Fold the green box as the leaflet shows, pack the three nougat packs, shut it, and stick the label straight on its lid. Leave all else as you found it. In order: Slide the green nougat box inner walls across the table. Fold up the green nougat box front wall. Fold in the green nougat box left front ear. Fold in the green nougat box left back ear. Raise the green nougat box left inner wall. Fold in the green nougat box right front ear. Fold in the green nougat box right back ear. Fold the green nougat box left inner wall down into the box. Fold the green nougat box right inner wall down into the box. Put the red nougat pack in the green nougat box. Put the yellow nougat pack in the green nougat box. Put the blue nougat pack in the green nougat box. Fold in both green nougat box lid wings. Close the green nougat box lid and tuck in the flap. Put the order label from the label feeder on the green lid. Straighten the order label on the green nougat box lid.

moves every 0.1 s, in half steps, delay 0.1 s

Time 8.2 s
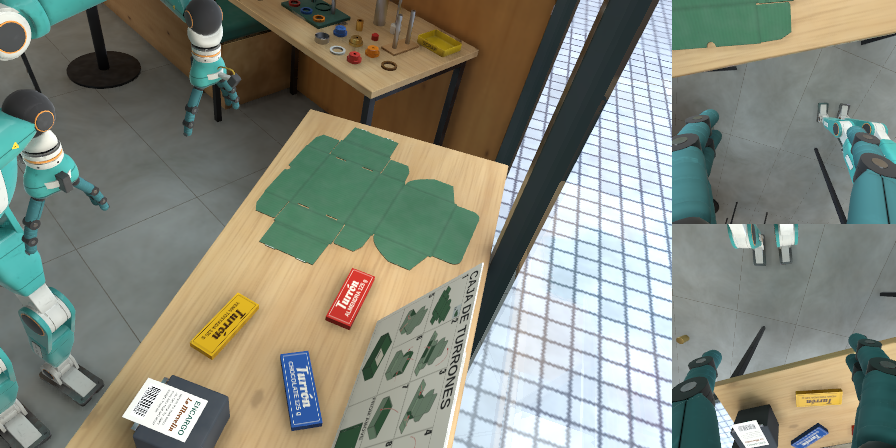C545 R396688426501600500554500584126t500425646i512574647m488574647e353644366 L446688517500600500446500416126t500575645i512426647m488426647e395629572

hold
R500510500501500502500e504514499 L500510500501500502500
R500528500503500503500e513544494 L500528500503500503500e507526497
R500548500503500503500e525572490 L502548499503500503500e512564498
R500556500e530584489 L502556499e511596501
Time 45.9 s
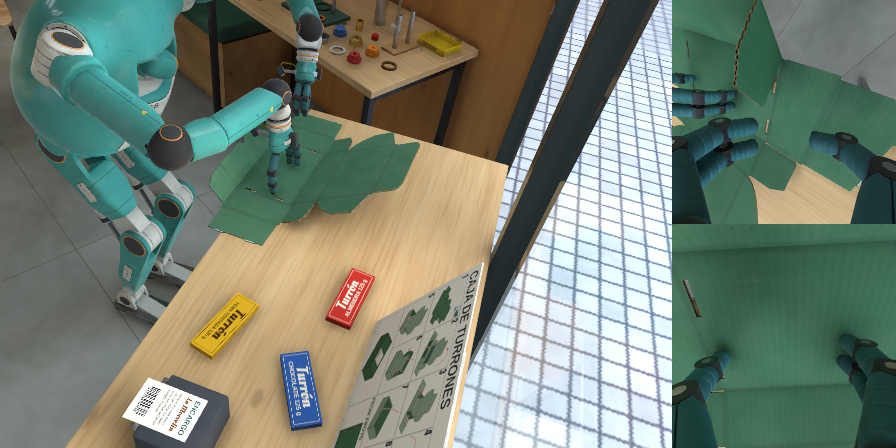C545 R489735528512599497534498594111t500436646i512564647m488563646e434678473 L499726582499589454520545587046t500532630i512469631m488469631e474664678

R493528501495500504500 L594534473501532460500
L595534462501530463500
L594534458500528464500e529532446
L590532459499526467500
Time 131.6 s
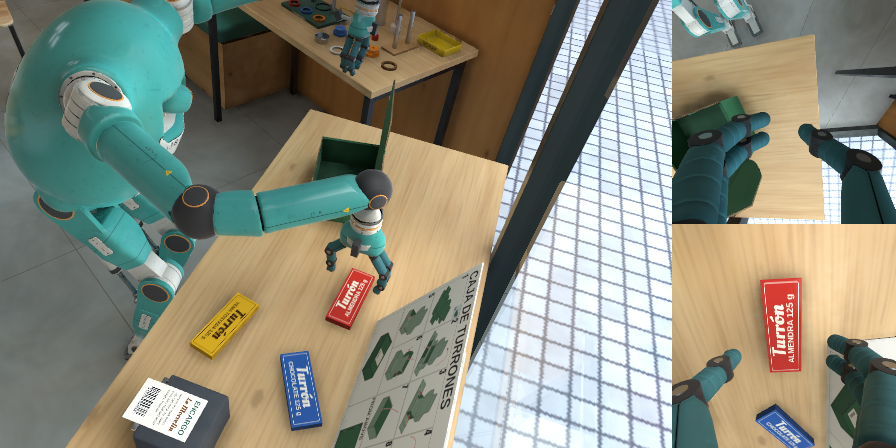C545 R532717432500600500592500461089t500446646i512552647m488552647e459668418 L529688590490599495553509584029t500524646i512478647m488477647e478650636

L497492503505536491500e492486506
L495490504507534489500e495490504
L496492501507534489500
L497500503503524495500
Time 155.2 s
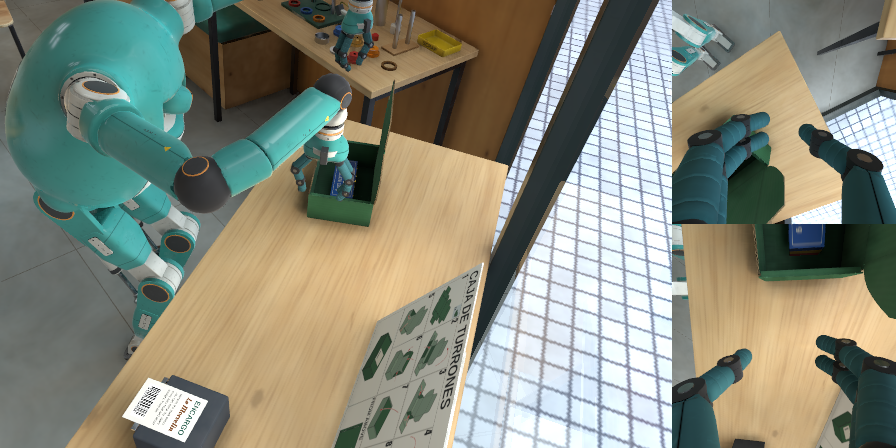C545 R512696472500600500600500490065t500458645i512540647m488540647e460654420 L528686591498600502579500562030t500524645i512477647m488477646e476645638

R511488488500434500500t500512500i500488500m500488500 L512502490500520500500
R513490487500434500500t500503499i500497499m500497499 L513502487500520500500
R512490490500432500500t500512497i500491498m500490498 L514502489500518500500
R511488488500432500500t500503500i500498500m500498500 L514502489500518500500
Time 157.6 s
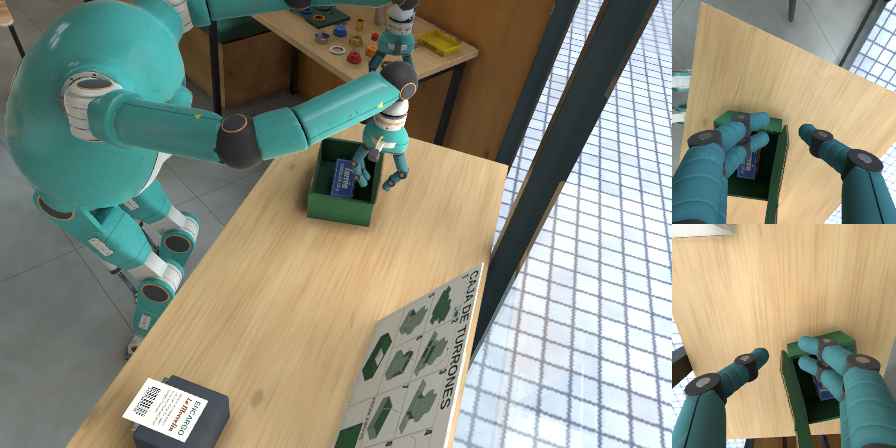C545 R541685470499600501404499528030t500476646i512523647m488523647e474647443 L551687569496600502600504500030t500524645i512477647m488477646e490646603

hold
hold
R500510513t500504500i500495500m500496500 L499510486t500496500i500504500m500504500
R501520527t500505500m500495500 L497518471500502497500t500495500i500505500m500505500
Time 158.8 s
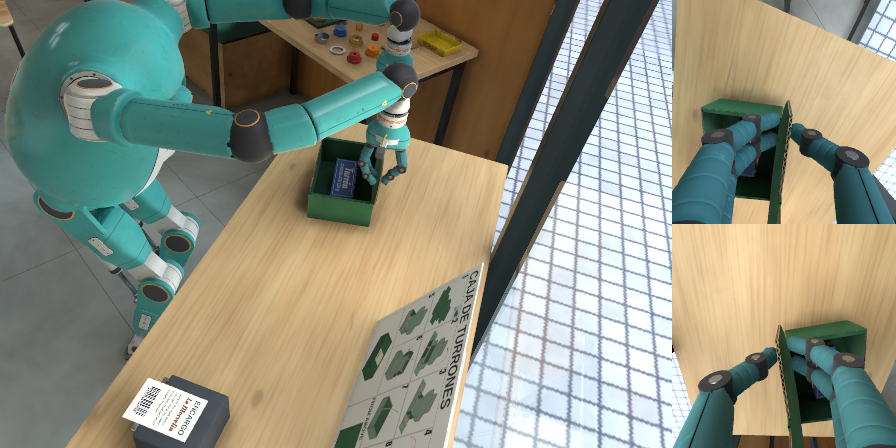C545 R543692481500600500403500524007t500487646i512511647m488512647e477649449 L551694558498600503600502497008t500513645i512488647m488488647e492649597

Rt500505500m500494500 Lt500495500i500506500m500505500
Rt500501499i500499499m500499499 Lt500499500i500502500m500501500
Rt500510495i500492496m500492496 Lt500491495i500507496m500508496
Rt500520489i500485492m500485492 Lt500481489i500514492m500515492
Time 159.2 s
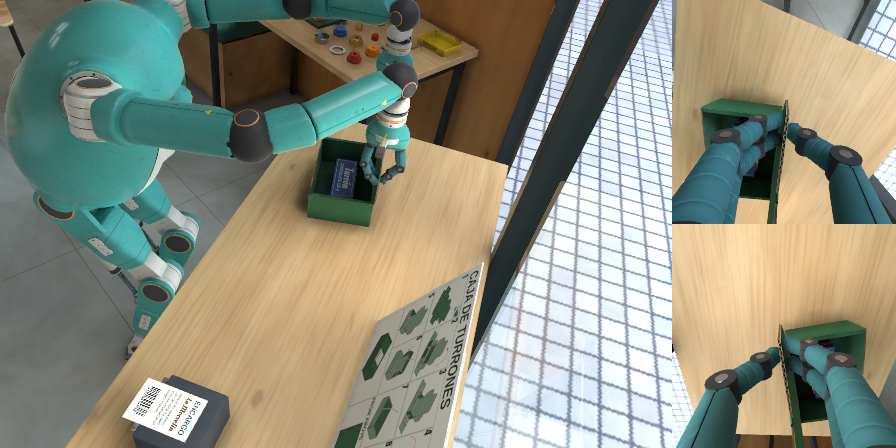C545 R543692481500600501403500523001t500490646i512506647m488509647e477649449 L551694558498600502600502496001t500509646i512493647m488491647e491649597

Rt500526484i500480489m500479489 Lt500474484i500519489m500520489
Lt500476485
Lt500476485i500519490m500520490
hold
R497498500500512500500t500524486 L497498500500490500500
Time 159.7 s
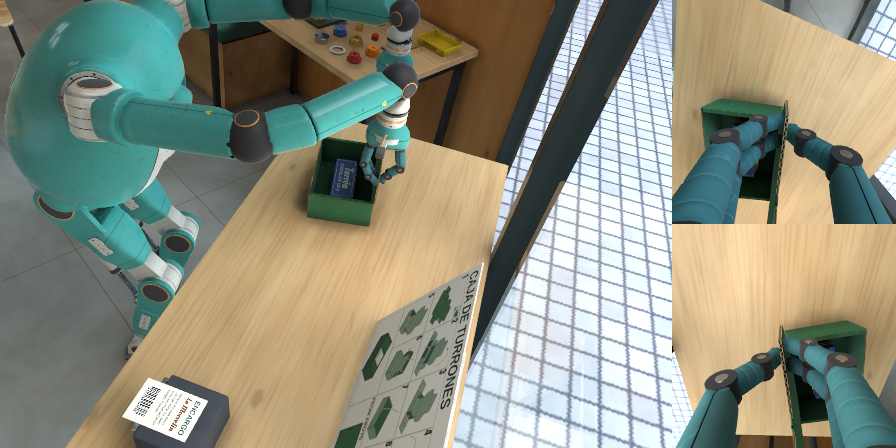C545 R543692481500600501403500523000t500492644i512505646m488508646e477649449 L551694558498600502600502496000t500507644i512494646m488492646e492649597

R491498502500532500500 L492498499500468500500
R488500504500546500500 L487498500500452500500
R487500506500550500500 L486500498500448500500
R486500508500552500500 L485500497500448500500e497496518
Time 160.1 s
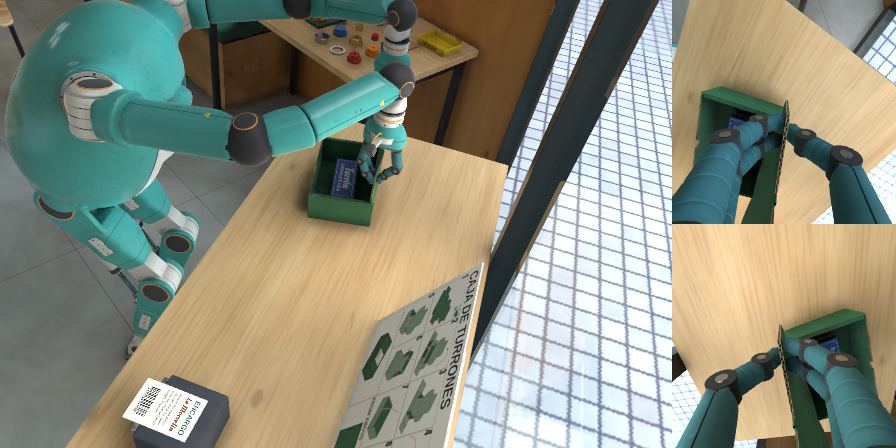C545 R541692482500600501411500546000t500492645i512505646m488508646e477650448 L549694558498600502598502521000t500507644i512495646m488492646e491650599

R486500508500552500500e497496490 L483498495500448500500
R486498508500552500500 L483498495500448500500
R488498510499552498500 L485498494500448500500
R486500511498552501500 L485500494500448500500i500517491
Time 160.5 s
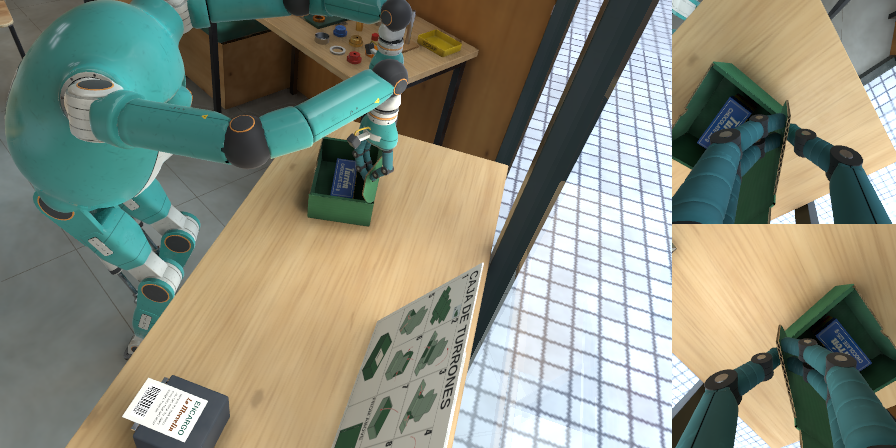C545 R538692483500600501435500576000t500492645i512504646m488508646e476650445 L546694557498600502583500556000t500507644i512495646m488492646e491649602

R487500513498552501500 L485500491500446500500
R488500514500552500500i500482491m500478489 L487500490500446500500
R490500513500552500500 L486500488500448500500
R488500514502552499500 L486498488500448500500
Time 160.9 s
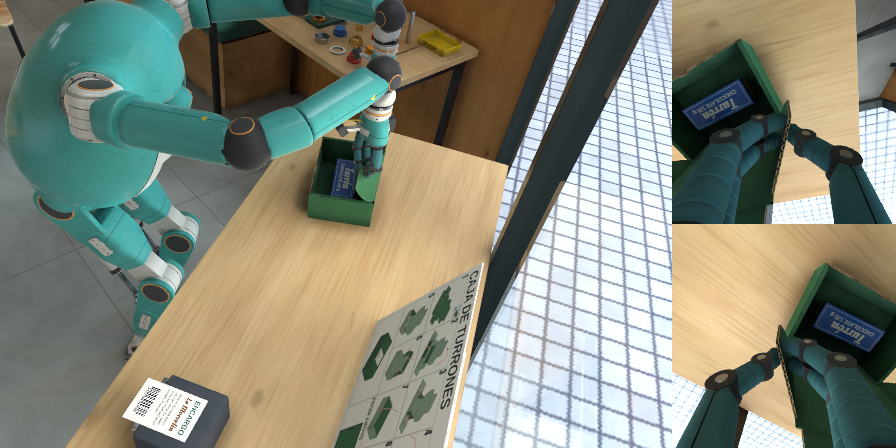C545 R536692486500600500468500595000t500492645i512504646m488509646e476650445 L543694555498600502555499583000t500507644i512495646m488491646e491650604

R488500517500552497500 L486500486500446497500m500522489
R488502517501550494500e495496491 L485500484499446496500e498496507
R485504520500548490500 L483502483498448494500e498494510
R479508522501544482500 L479506483497454487500
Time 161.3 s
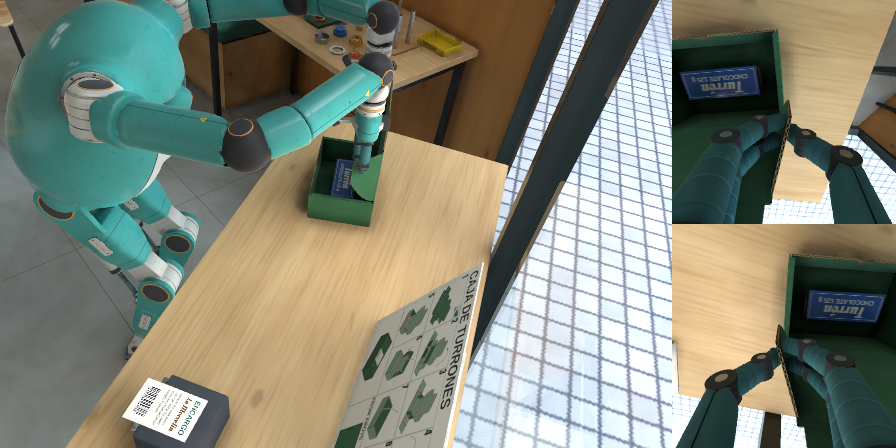C545 R533692490504600501505499600000t500492645i512504646m488509647e475650444 L539695552501600502520498598000t500507644i512495646m488491646e491650604

R471516521500534474500 L469512484494464474500
R465522518498522466500 L460520489493478462500
R460530514496510457500 L455528495492490455500
R458536511494502451500 L453534499494498451500
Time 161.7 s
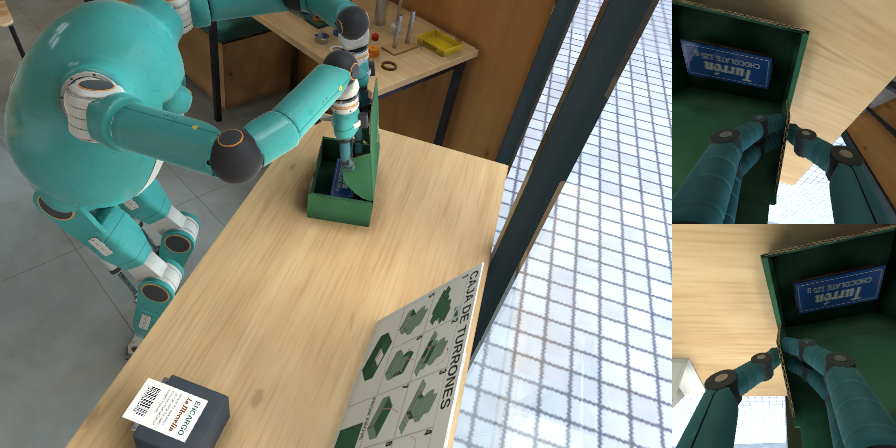C545 R527695494526597497526497597000t500492645i512504646m488508646e472651436 L533698549524597500497500600000t500507644i512495646m488492646e489651613

R459542507494496451500 L456540502496504450500
R464546503490492452500 L460544504498508450500
R468546502485488453500 L465546505502514452500
R477536503488488463500 L474536503504512463500
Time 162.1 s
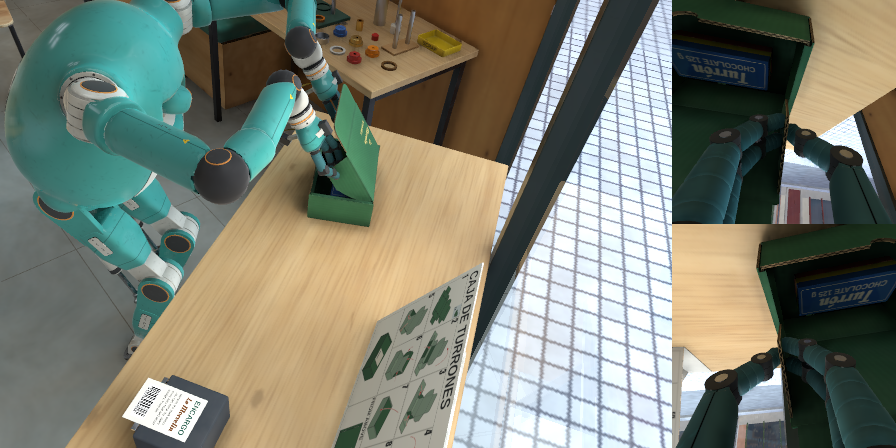C545 R519704495558581492521495598000t500492645i512504646m488507646e467656428 L525706550558581496502503600000t500507644i512494646m488493646e485656625

L487518500502506483500
hold
hold
R501500502
Rt500513493i500490495m500490495
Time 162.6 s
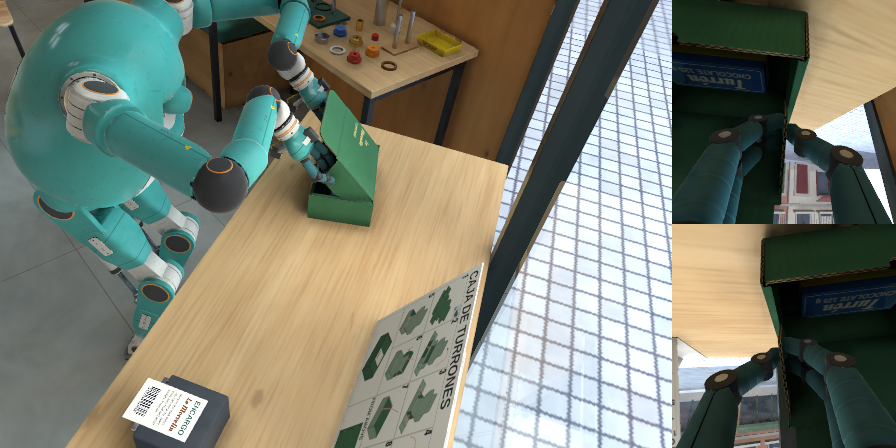C545 R517707495568573492516496599000t500492645i512505646m488507646e466659426 L523709550568573494507502600000t500507645i512494646m488493646e484660628

R500498503t500499500i500499500m500499500
Rt500499500i500501500m500501500
R498496501t500498500i500503500m500503500
Rt500498500i500504500m500504500
R497498500t500493499i500511500m500508500
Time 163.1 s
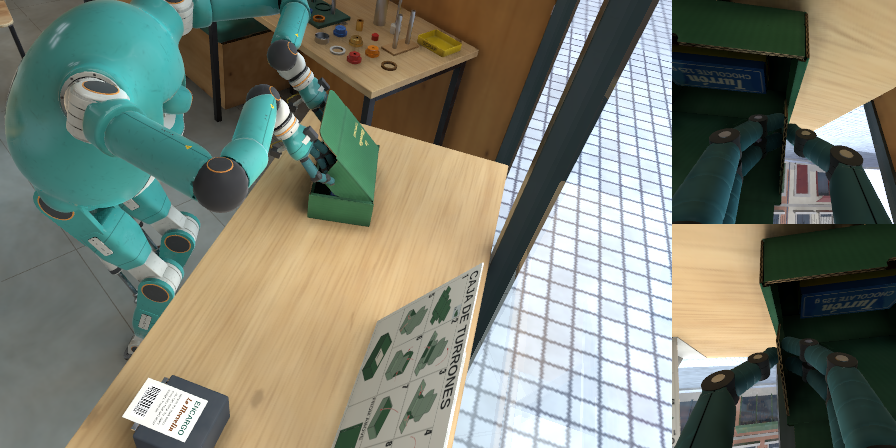C545 R517706496568573492516496599003t500488646i512506646m488508646e466659427 L523709550567574494507502600000t500507644i512494646m488493646e484660628

R487488500t500483499i500518500m500516500e499486498
R468472502t500477499i500523500m500523500e497476497
R458462495504500502500t500474500i500526500m500526500
R458462477512502506500t500474500i500529500m500528500
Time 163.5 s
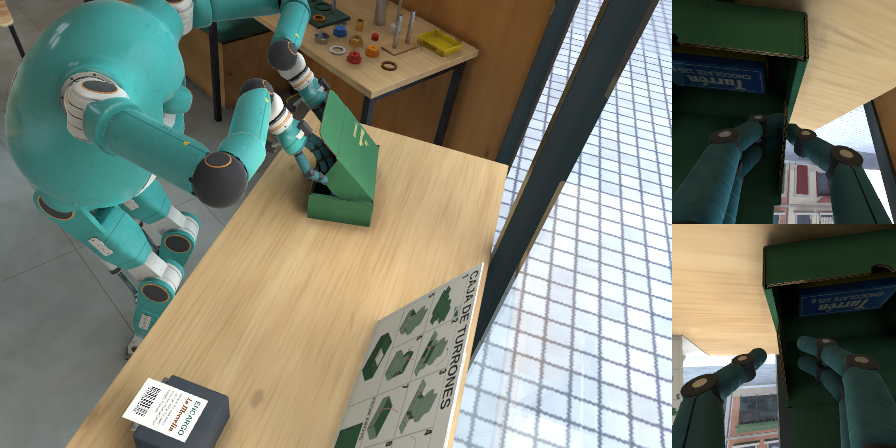C545 R512702496568573493516496599039t500469645i512525647m488526647e466657426 L523709550567574494507502600000t500507644i512494646m488493646e484660627

R467474452524504514500t500482500m500521500
R482490427536504520500t500490500
R491500412543504522500
R494502407546504522500
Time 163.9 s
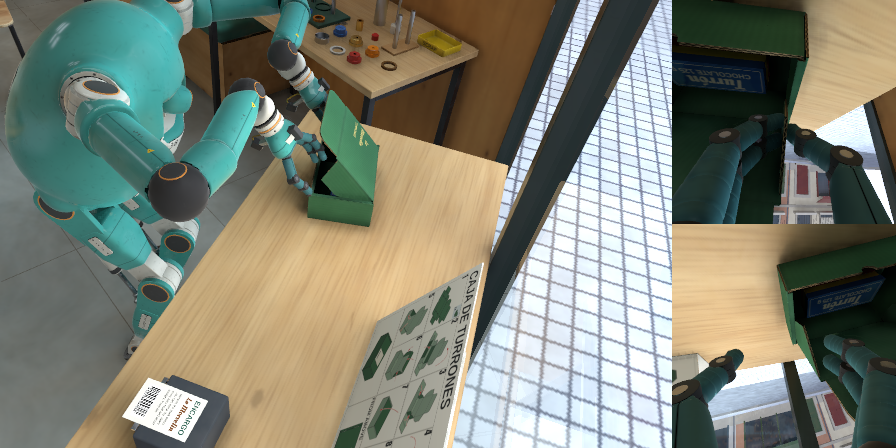C545 R506698485560580507520477595084t500449645i512549647m488550647e452652412 L523709550567574494507502600000t500507644i512494646m488493646e484660627

R497502420546506522500i500501500
R504502438546506522500
R511506463547506524500
R517508486549506522500
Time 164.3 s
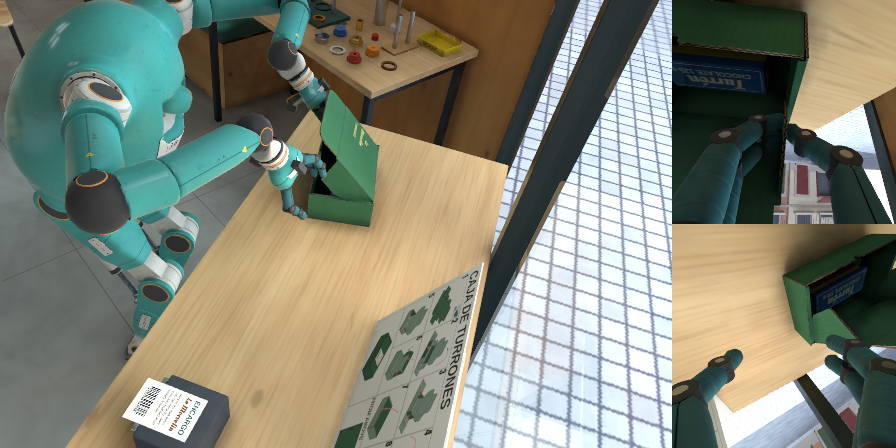C545 R506699470547582533529451582086t500448645i512550647m488551647e427648399 L523709550567574494507502600000t500507644i512494646m488493646e484660627

R520512502547506524500
R522514508546506522500e511518501
R522514511546504522500
R522514511547504524500
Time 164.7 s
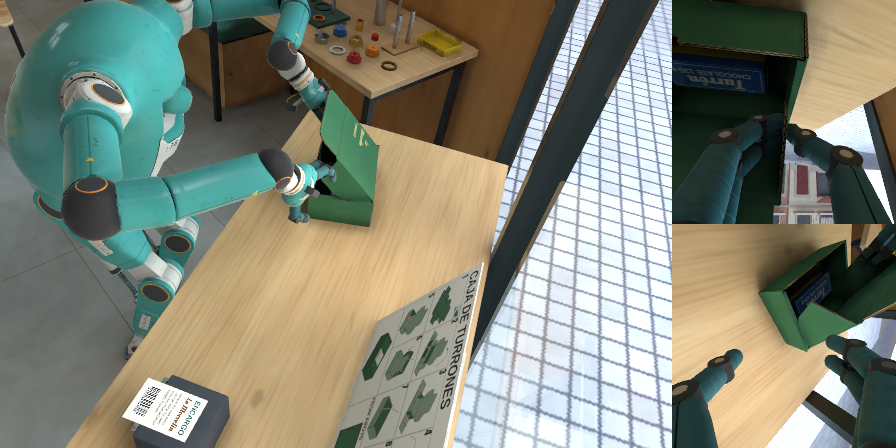C545 R510701471536573558542431559086t500448645i512550647m488551647e425650398 L523709550567574494507502600000t500507644i512494646m488493646e484660627

R520514509547506524500
R519514511548506521500
R520514512549506522500
R520514512547506524500e516574507
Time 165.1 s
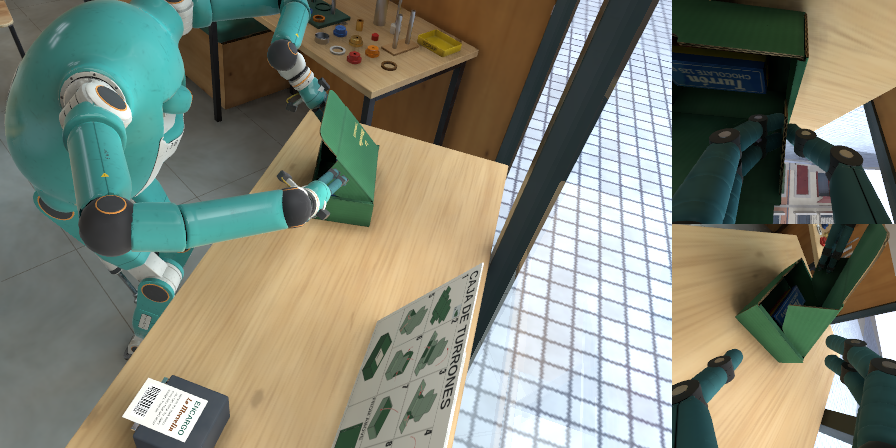C545 R514703473528553580556424532086t500448645i512550647m488551647e429659398 L523709550567574494507502600000t500507644i512494646m488493646e484660627

R521514514546506522500e514586512
R520518515547506524500e515598519
R518514522542504520500e513592523
R515512534533504515500e513578526
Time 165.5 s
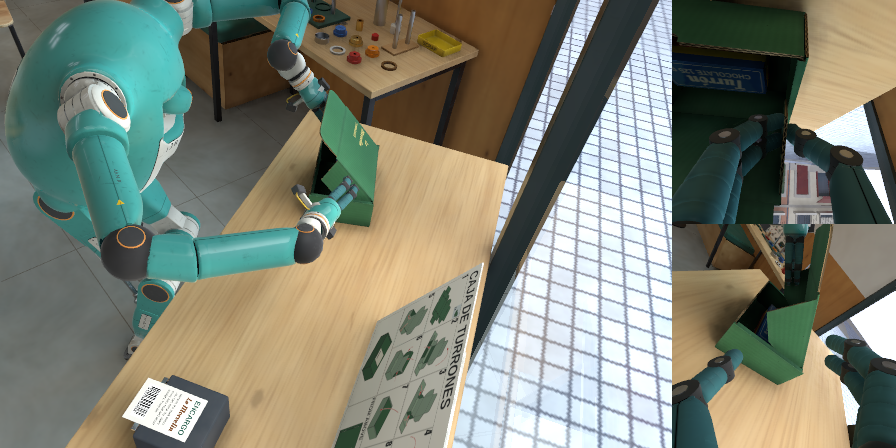C545 R518706477524528593570429503086t500448645i512550647m488551647e433677401 L523709550567574494507502600000t500507644i512494646m488493646e484660627

R512506544520502509500e513560526
R509502547509502505500e512542521
R507502543e509530518
R504502543e511528517
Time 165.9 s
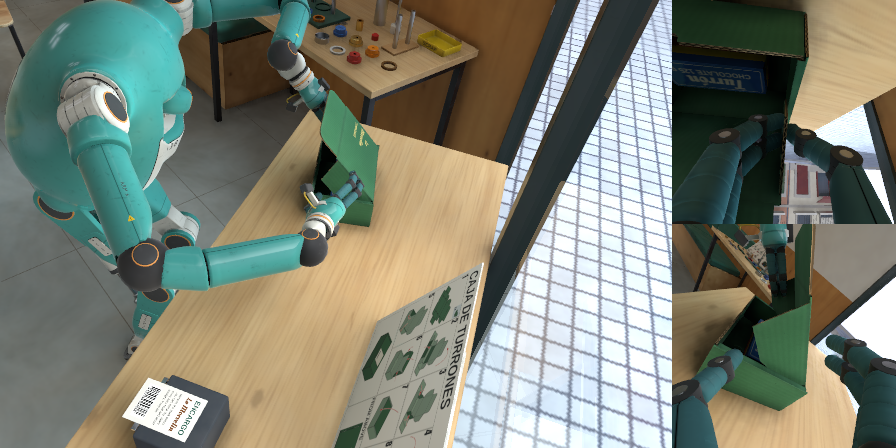C545 R521707486524517596574434493086t500448645i512550647m488551647e436691406 L523709550567574494507502600000t500507644i512494646m488493646e484660627

R505500542e512526518
R504500543e512528521
R505498532e509520518
R503502516
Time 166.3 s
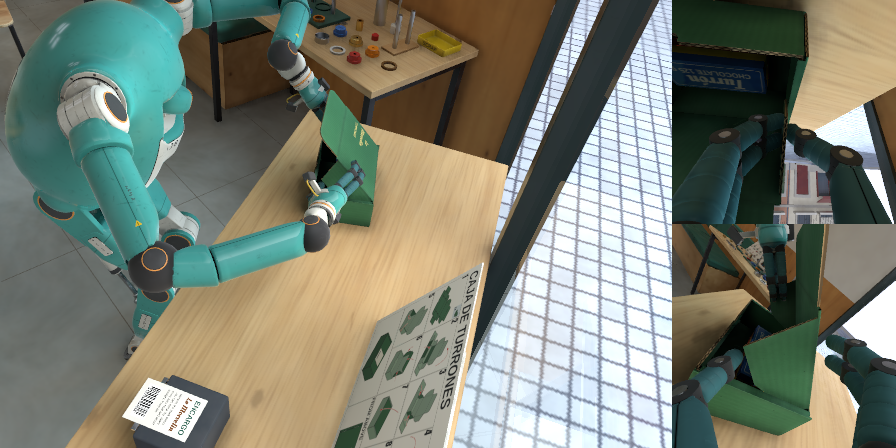C545 R522706495524517596574434493086t500448645i512550647m488551647e438697410 L523709550567574494507502600000t500507644i512494646m488493646e484660627

hold
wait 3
Rt500505500i500496500m500496500 Lt500481490i500513494m500515492
R499502498t500513500i500488500m500488500 L499500498t500493497i500505498m500505497
Rt500512500i500488500 L499498498t500501500i500499500m500499500
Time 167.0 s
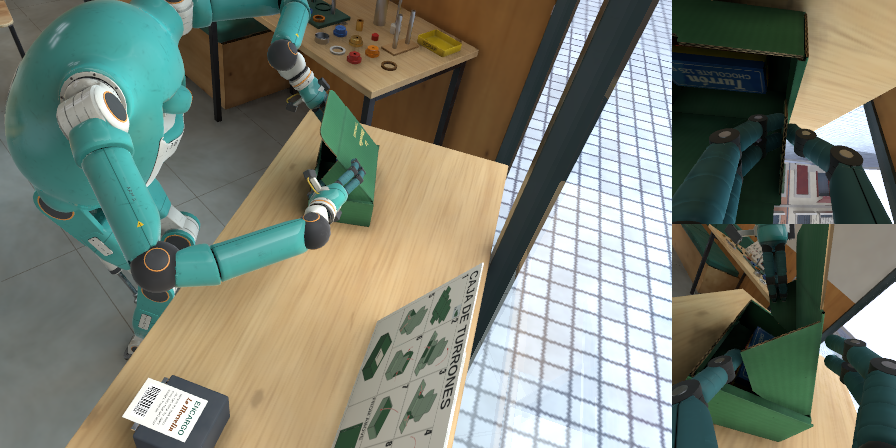C545 R522707496524517596574434493082t500450645i512549647m488549647e439698411 L523709550567574494507502600000t500508645i512494646m488493646e484660627

Ri500488500m500488500 L499498498t500502500i500498500m500498500
R497500500t500504500i500495500m500495500 L497498500t500503500i500497500m500497500
R497502500500498500500t500503500i500501500m500500499 L494494499t500503499i500496500m500496500
Rt500502500i500498500m500498500 L478480502t500512499i500487500m500488500
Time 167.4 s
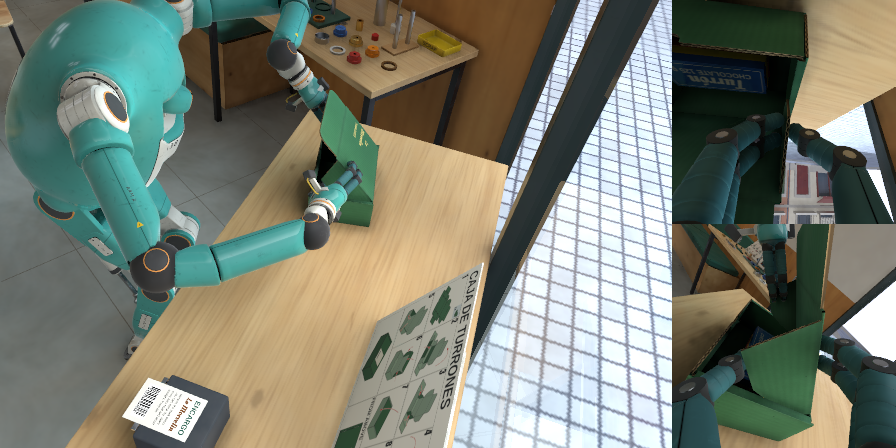C545 R522707496524517596574434493062t500460646i512539647m488539647e438698411 L522708550567574494507501600004t500512646i512491646m488490646e484660627

Rt500509499i500491499m500491499 L461466506t500523499i500480500m500480500
Rt500515497i500484498m500484498 L454460516498496501500t500523500i500479501m500480501
Rt500517496i500483497m500483497 L459462533494488505500t500513500e485466523
R497502500t500518496i500481497m500482497 L478474559489476509500i500492500
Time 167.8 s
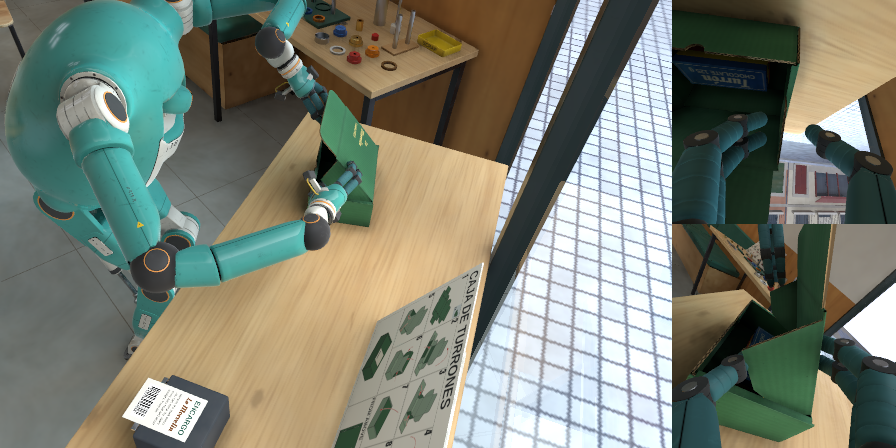C545 R522707496524516596574434493059t500463645i512539647m488539646e439698412 L514701552567574495505503600044t500533645i512472647m488472647e483656629

L496484578484466513500t500500501m500497500
Rm500482497 L509484575478458515500
L517472556477454516500
L522460531475452517500
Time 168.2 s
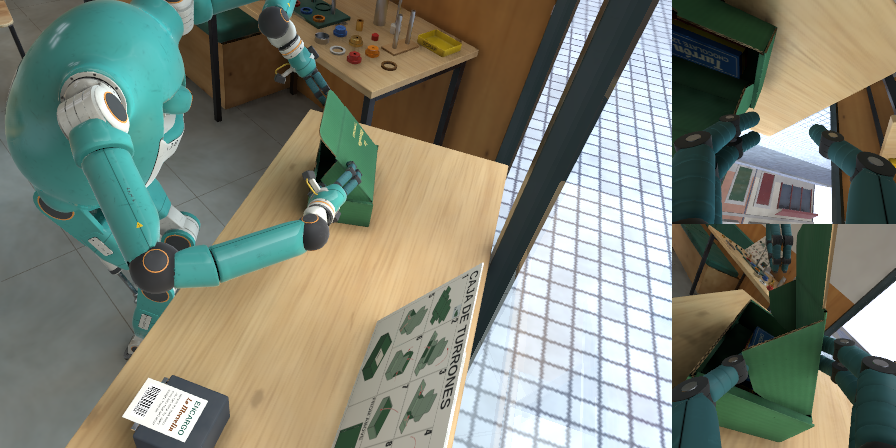C545 R522707496524516596574433492058t500464645i512539646m488539646e438698411 L513697568561580502477515596051t500535646i512467647m488467647e476652640

L524450511475452517500
L524446504475452517500
L524446501477452516500
L524448498477454516500
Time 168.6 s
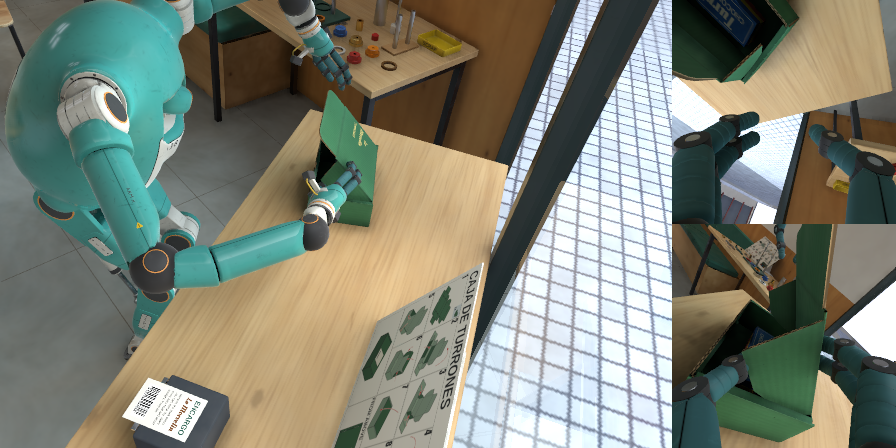C545 R522707496524516596574433492058t500464645i512539646m488539646e438698411 L518687571549587507443526578051t500535646i512467646m488467647e476648639

L524450491477454516500e516478469
L518462462478458515500e527480450
L513474430482464512500e533474432
L509484413486472508500e533470422
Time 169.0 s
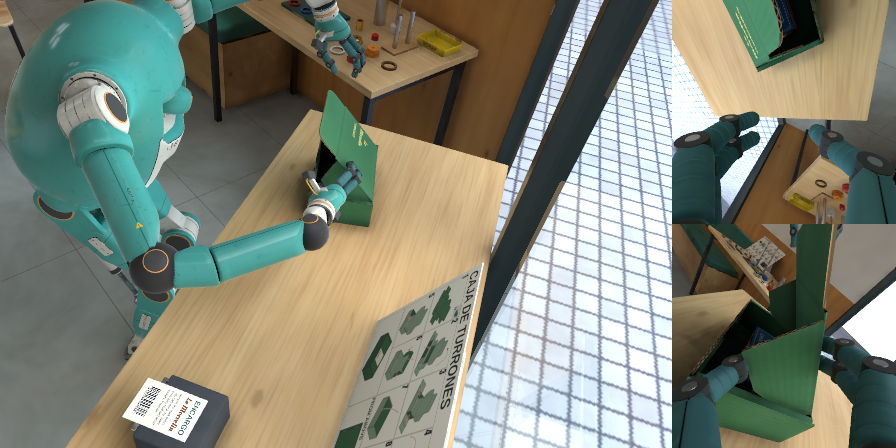C545 R522707496524516596574433492058t500464645i512539646m488539646e438699411 L522678565536593506418529550051t500535646i512467646m488467647e480644632

L507488410488476507500e530478419
L504492407488478507500e529492415
L506492405488478507500e523494417
L506490405489478506500
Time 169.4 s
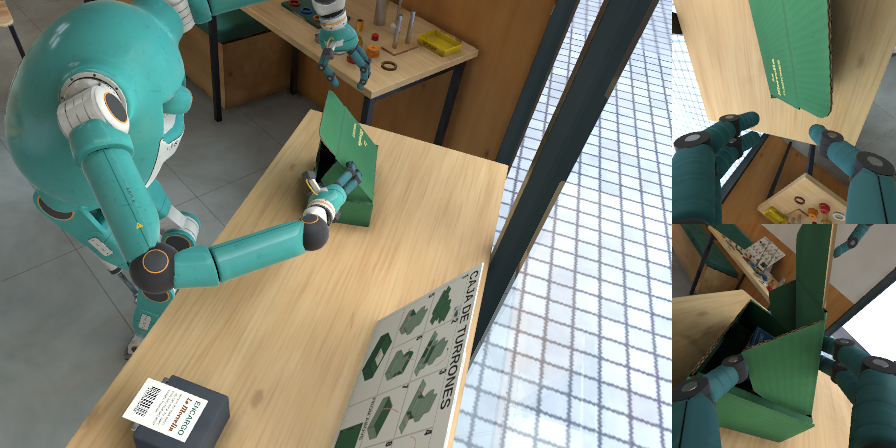C545 R522707496524516596574433492058t500464645i512539646m488539646e438699411 L524675545530595504409527531051t500535646i512467646m488467647e487640614

L504492407489478506500
L504496407488480504500
L502502406490484503500
L496512408494490502500
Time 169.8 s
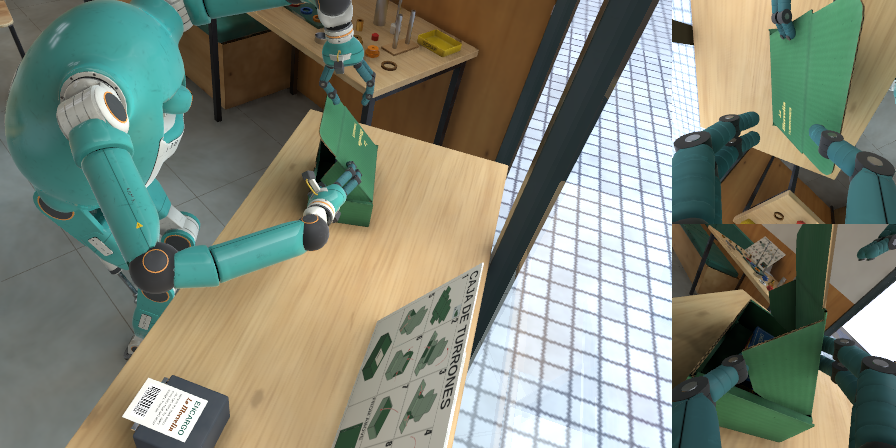C545 R522707496524516596574433492058t500464645i512539646m488539646e438698411 L525674525526597501404525514051t500535646i512467646m488467647e490639595

L494520415
L496516447
L498506481
hold
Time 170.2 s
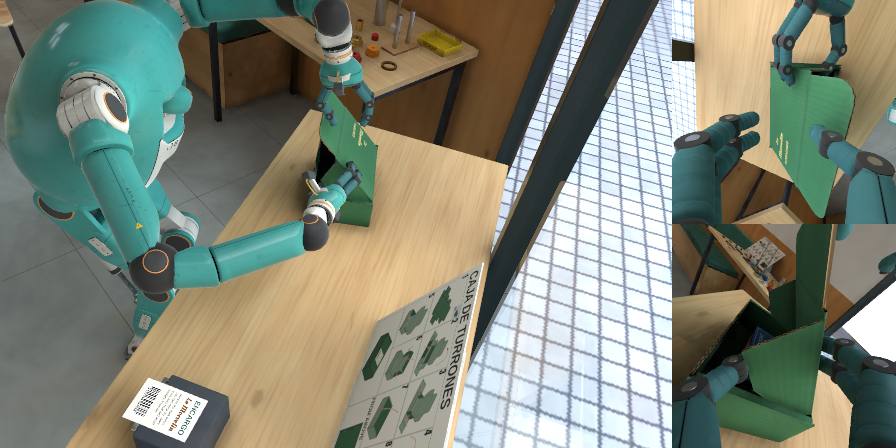C545 R521707496524516596574433492058t500464645i512539647m488539646e438698411 L524677510525597500404525510051t500535646i512467646m488467647e489640579

hold
L483510501
L467520501e503502516
L464528503e504506517
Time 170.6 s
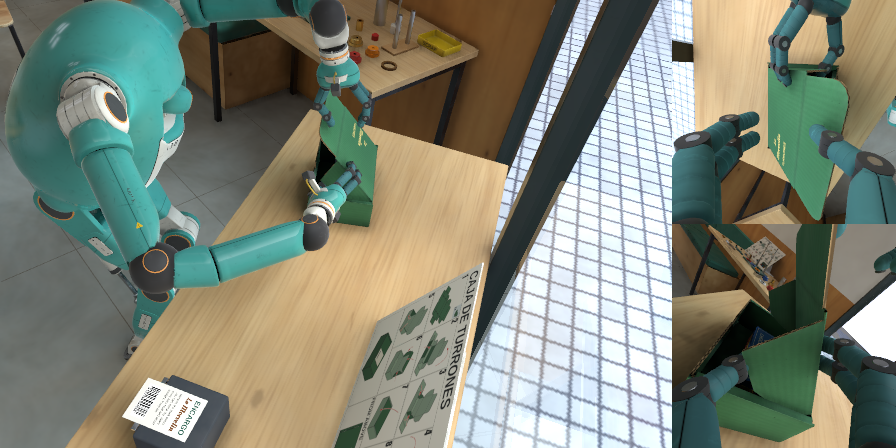C545 R521707496524516596574433492058t500464645i512539646m488539646e438698411 L522678511525597500404525511051t500535646i512467646m488467647e489640580

R500500500 L467532504
L473542504500498497500
L481544502499500493500
L490550500499500493500t500505501
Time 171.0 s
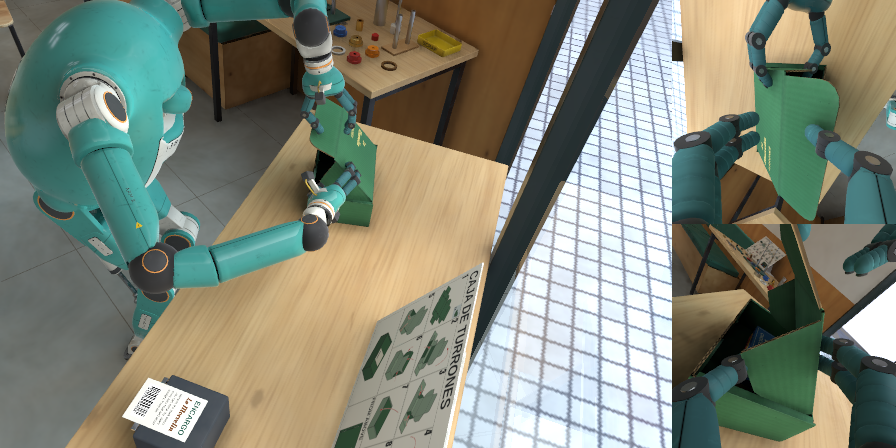C545 R521707496524516596574433493057t500463645i512538646m488538646e438699412 L515685511528596500404527510046t500530645i512467646m488467647e490642583

L500552500499500493500t500506501
L511550501501500494500t500506501
L520546499t500507501
L532540498502500506500
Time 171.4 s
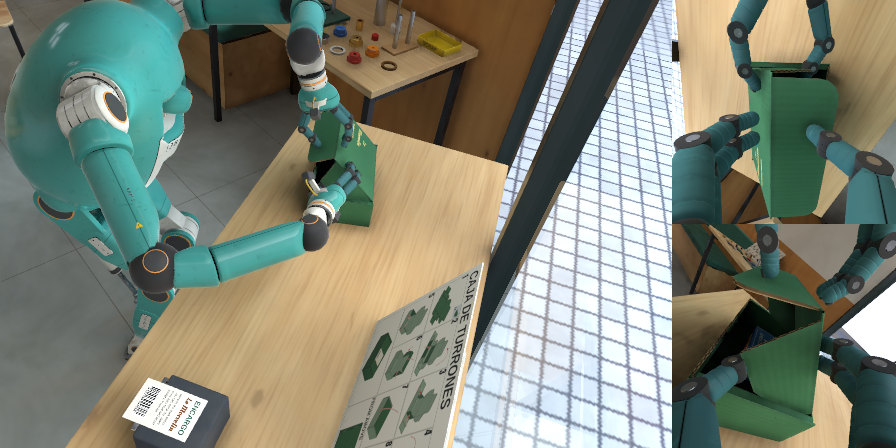C545 R521707496524516596574433492057t500463645i512537646m488538646e438699412 L516694511532595499406531510049t500533645i512467646m488467647e491648585

L537536498501500514500
L532528502502500524500
L525522503504500533500
L522520505503500536500t500499500
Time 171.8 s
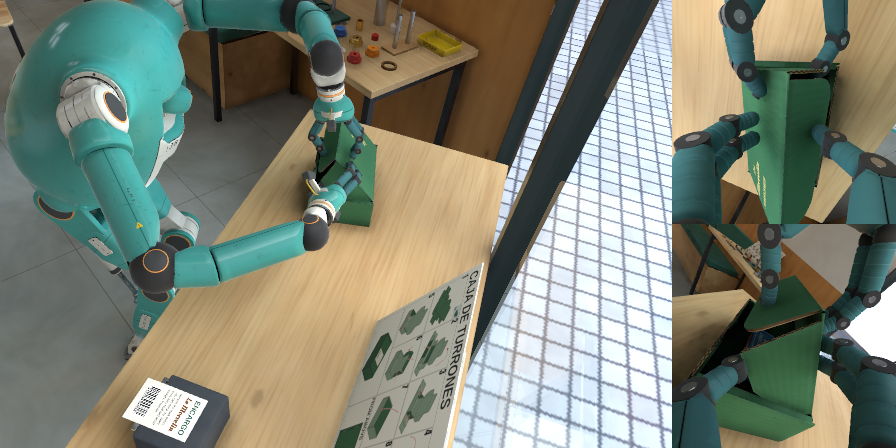C545 R522707496524516596574433492057t500463645i512538646m488538646e438699412 L521700511517598500402517510054t500538646i512467646m488467647e492652582

L519520505503500536500
L522518505505500535500t500496500
L524516501504500530500t500495500
L517512502504500517500t500493499i500504499m500505499
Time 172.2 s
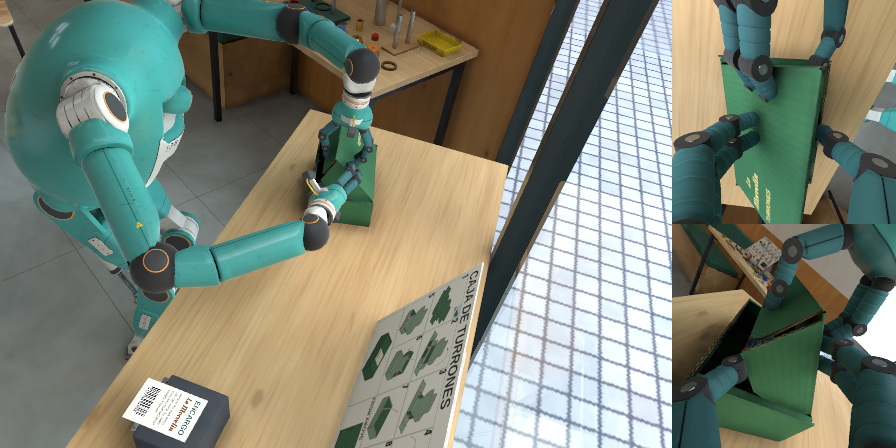C545 R522707496524516596574433492057t500464645i512538646m488538646e438698412 L524703511490599503401490510057t500541646i512467646m488467647e490654573

hold
Li500504500
hold
hold
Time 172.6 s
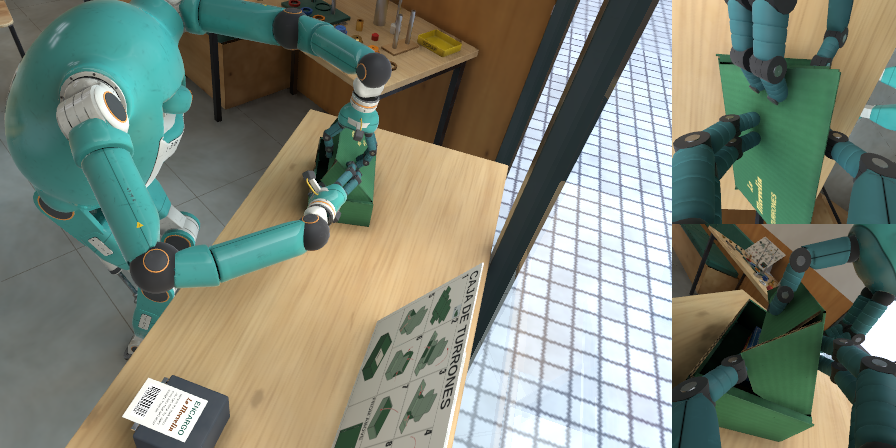C545 R522707496524516596574433492057t500464645i512538647m488538646e438698412 L526703511486599504402485510055t500540646i512468646m488468646e488655567

hold
Rt500511499i500489499m500489499
R497502497t500503500i500497500m500497500
Rt500499500i500501500m500501500 L498504504500500500500
R498500494t500498500i500502500m500502500
R497500474t500497500i500503500m500503500
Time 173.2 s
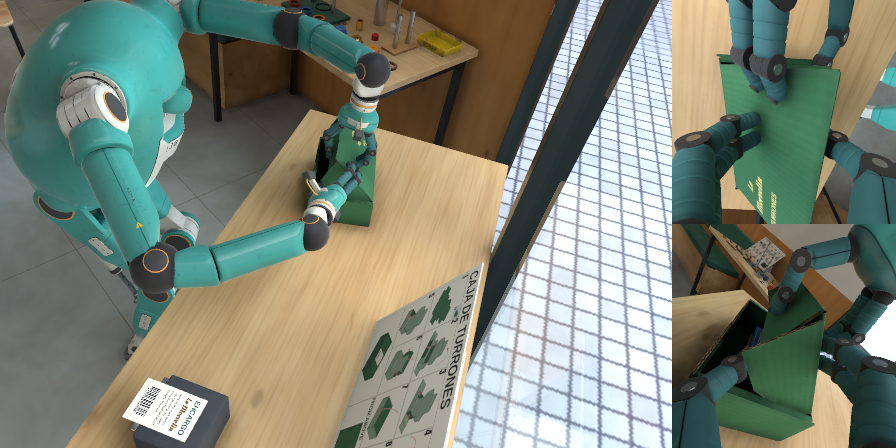C545 R521707496524516596574433493060t500462645i512540647m488540647e438698411 L526704511486599504401486510054t500539645i512468646m488468646e489655568

R496500454t500494500i500504500m500504500 L500504503500498500500
R496502447t500489500i500509500m500509500
R497500448t500490500i500507500m500506500 L498504504
R497500448t500494500i500504500e484506493 L497504503500500500500
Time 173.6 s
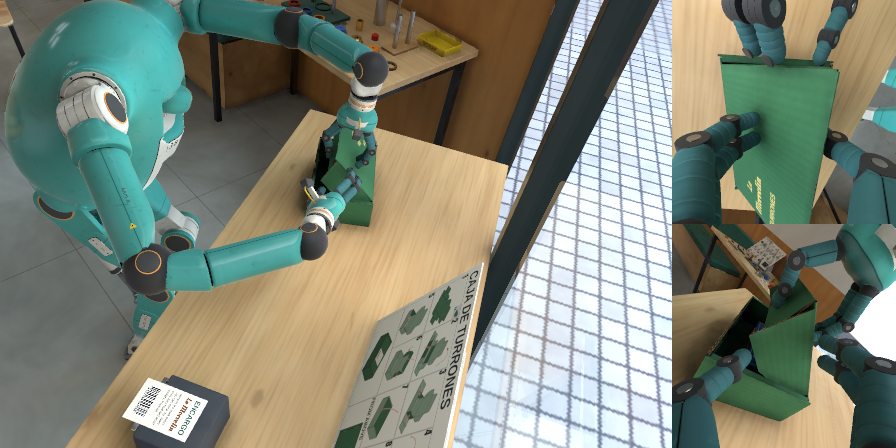C545 R520707488524517596574434493072t500456645i512544647m488544647e435697409 L525704511488599503401487509054t500539645i512468646m488468646e489655569

R495502453t500499500e485508494 L497506503500500497500
R497502471 L491516502501500489500
L484526503500500477500e510506548
R500500500 L481532505499500473500
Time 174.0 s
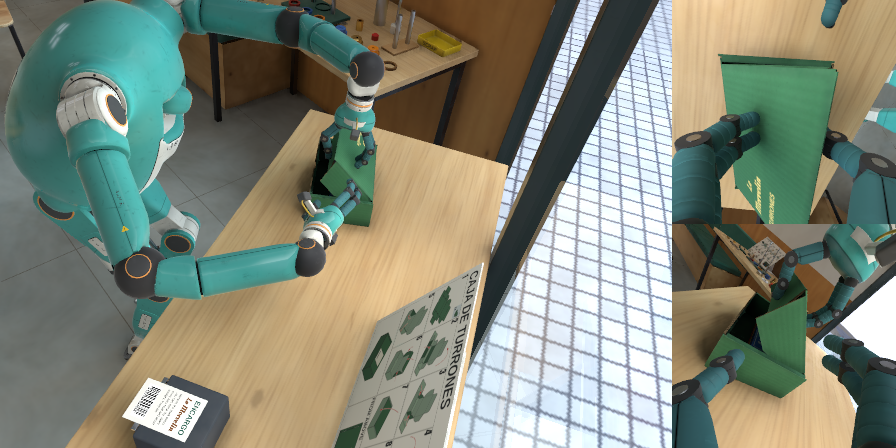C545 R520707479524517596574434493081t500450645i512548647m488548647e433698408 L525704511492600503401492509054t500539645i512468646m488468646e490656572

L483532504497500471500
L485534504497500471500
L485534504499500473500
L487534503499500473500
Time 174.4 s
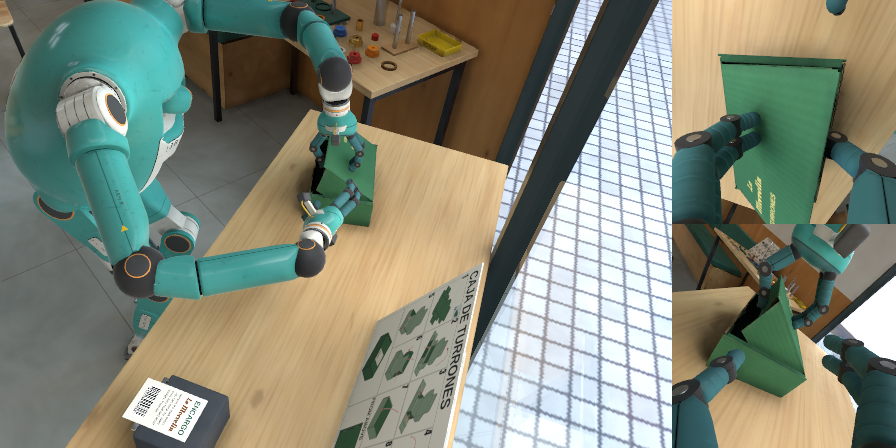C545 R519707479523517596574434493081t500450645i512548647m488548647e433698408 L521710512515599501402515510053t500539645i512468646m488468646e492657582

L490534503497500474500
L494524502497500484500
hold
hold
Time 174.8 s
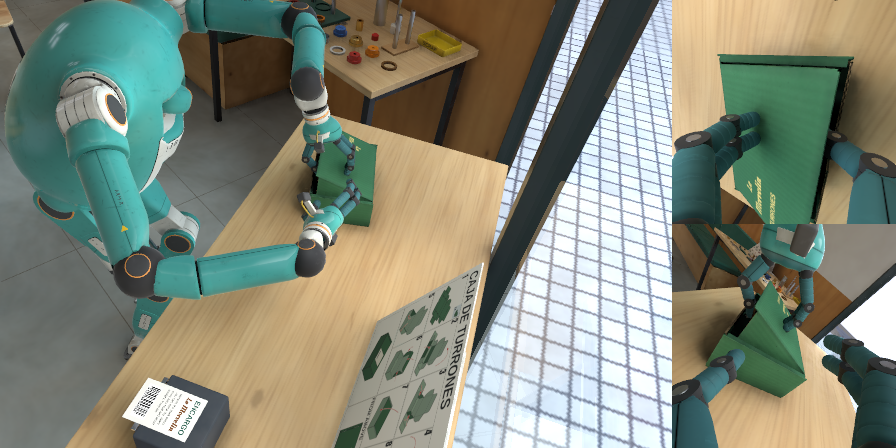C545 R520707479523517596574434493081t500450645i512548647m488548647e433698408 L519715512534594499406534509054t500538645i512468646m488468646e492659586

hold
hold
hold
R502502499
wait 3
R481486461496508495500t500509500i500492500m500492500e462494479 L501506502503500516500t500497500i500502500m500502500
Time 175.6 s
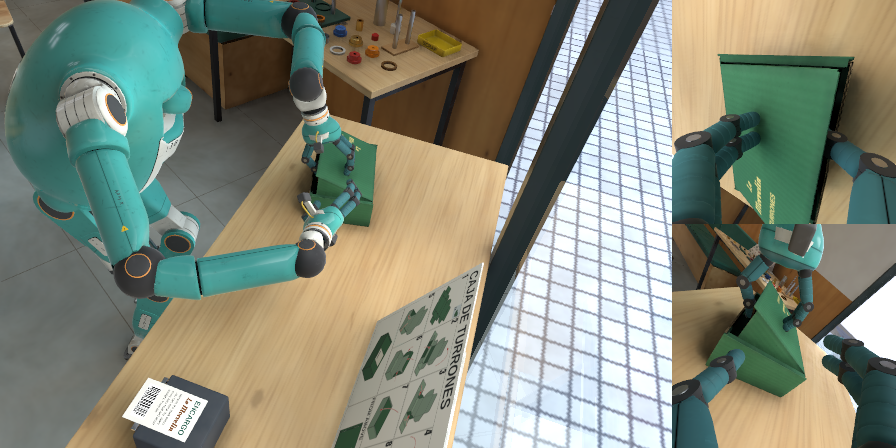C545 R520707478523517596574434493081t500450645i512548647m488548647e433698408 L519715512534594499406534509054t500538645i512468646m488468646e492659586

R463474419492516493500t500513500i500489500m500488500e425486461 L500506500504498530500t500499500i500501500m500501500
R452470402490520490500i500489500m500488500e408474453 L500506500504498537500t500501500i500498500m500498500
R455474405488522489500t500510500i500488500m500488500e403480462 L498508501504500537500t500502500i500497500m500497500
R455480405486528486500t500511500i500488500m500488500e395480469 L497510500504500537500t500502499i500497500m500497500
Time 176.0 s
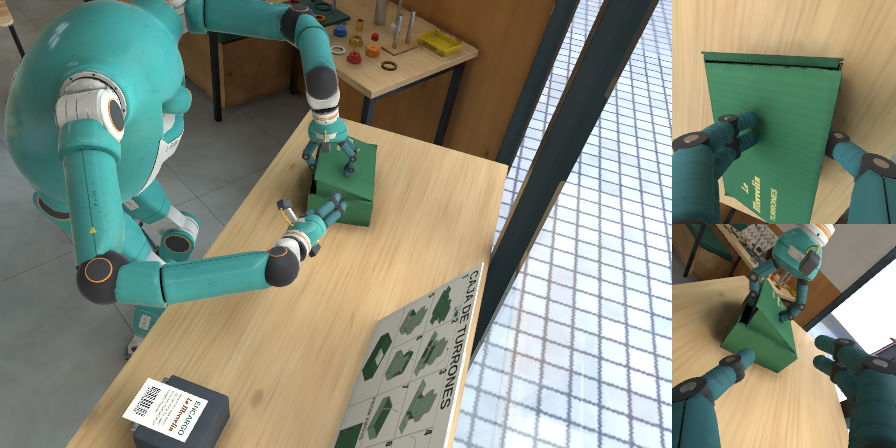C545 R512702462536521591569429489059t500462645i512538647m488537647e420695401 L518715512515599501402515509061t500543646i512465646m488465646e492660584

R456486404485534484500t500511500i500488500m500489500 L496512501503500536500t500504499i500491500m500491500
R457494409482536484500t500503499i500497499m500497499 L496516501502500532500t500507500i500486501m500486501
R461498413481538482500t500508498i500493498m500493498 L497518500502500524500t500507500i500485500m500486500
R462502418481540479500t500501500i500498500m500499500 L498520501501500517500t500503500i500487500m500487500
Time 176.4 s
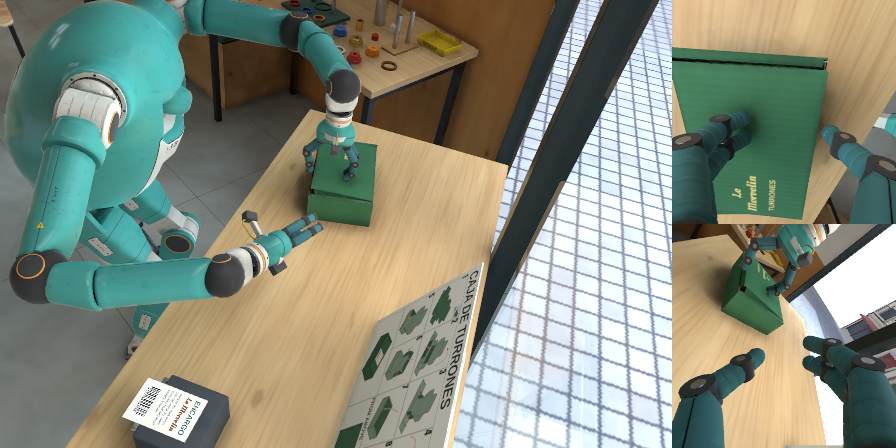C545 R503700442560526576557419483039t500471645i512527647m488527646e396690396 L516716512493600503401493509077t500550645i512455646m488456646e492662579

R462502418481540479500t500508499i500493499m500494499 L498518501503500513500t500498500i500491500m500491500
R462502415481538482500t500500501i500499501m500499501e410500519 L501514502502500509500
R464504416481538482500t500504500i500497500m500497500e414502523 L503510503
R465504418482540481500t500498501i500501501m500501501e419510530 L504488505i500496500
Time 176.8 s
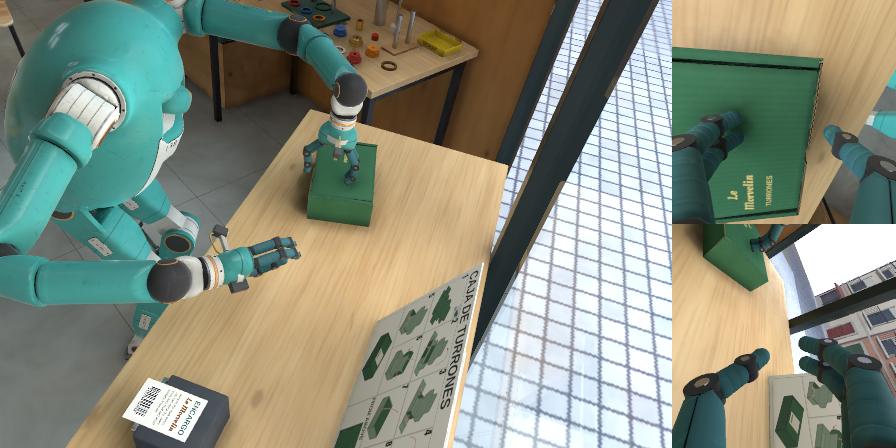C545 R495699423583525551539410481030t500476645i512523646m488523646e375690398 L516717512487599503401487508084t500550645i512449646m488450646e491663576

R466504417482540481500i500501500e428514532 L506464511501506504500i500497500m500496500
R465502418479540481500 L513452536498522501500i500502500m500502500
R462504418479540481500 L520462569497538500500i500505500m500505500
R462504418479540481500 L524480591496550498500i500505500m500505500e507486576
